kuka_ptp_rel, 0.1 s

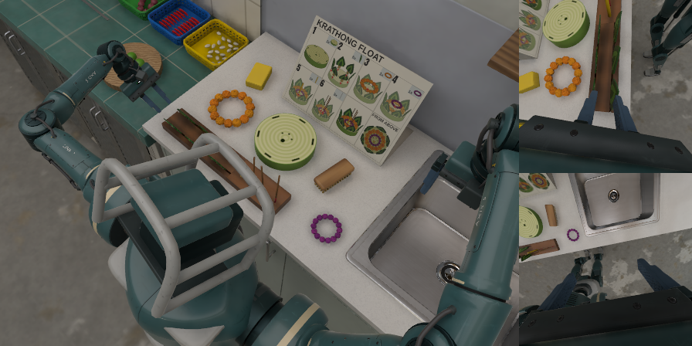R joints -12 146 39 72 -37 115 -159, 371 -305 1456, 0 0 -100, 0 -100 0, 110. L joints 117 96 -121 79 -57 83 56, 368 530 1057, 21 -53 -82, -93 16 -34, 30. Torso joints 490. Base. Camera -86 -271 2109, 38 34 -86, 66 -75 0

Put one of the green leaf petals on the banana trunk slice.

L: PTP_REL {A1 -0.51, A2 1.08, A3 -0.49, A4 0.13, A5 0.29, A6 -1.43, A7 -0.29}
